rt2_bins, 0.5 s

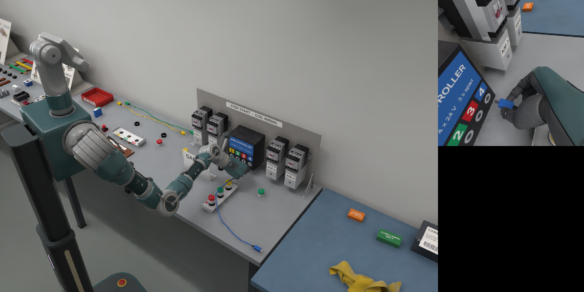R 696 -181 75, 61 30 -73, 26 -95 -18, 2, tips 17 36 124, 15 61 125, 7 45 63, -10 43 55, -22 42 51. Base. Camera -277 -1162 1255, 51 61 -61, 75 -66 -2

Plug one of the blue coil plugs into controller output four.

0 137 130 127 129 127 134 255 128 128 128 128 128 128 128 128 128 128 128 128 128 128 128 128 128 128
